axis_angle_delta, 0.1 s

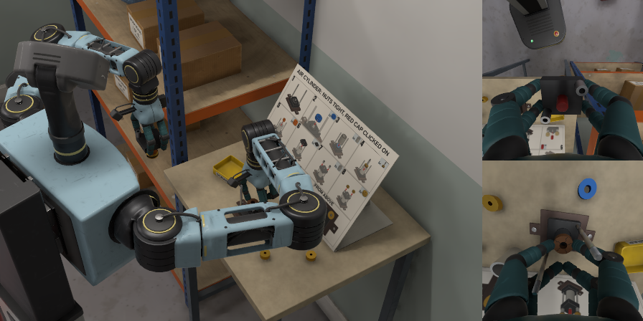R 468 -116 65, 3 0 -100, 12 99 0, 22, tips 19 -18 131, 19 20 131, -19 7 127, -19 -7 127. L 330 134 194, 0 0 -100, 25 97 0, 52, tips 19 33 131, 19 -35 131, -19 -35 131, -19 34 131. Base. Camera -340 -859 1255, 51 51 -69, 71 -70 1

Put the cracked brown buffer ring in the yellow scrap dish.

right position: 0.1 0.1 5.4; rotation: 0.04 0.16 0.99 0.3; gripper: 0.7; thumb: 0.0 0.8 -0.3; index: 0.0 -1.3 -0.4; middle: 0.0 -0.1 -0.1; ring: 0.0 0.1 -0.1
left position: 0.0 0.0 0.1; rotation: 0.99 -0.11 0.06 0.1; gripper: 3.7; thumb: 0.0 -1.6 -0.3; index: 0.0 2.5 -0.6; middle: 0.0 2.5 -0.6; ring: 0.0 -2.4 -0.6
base: 0.0 0.0 0.0
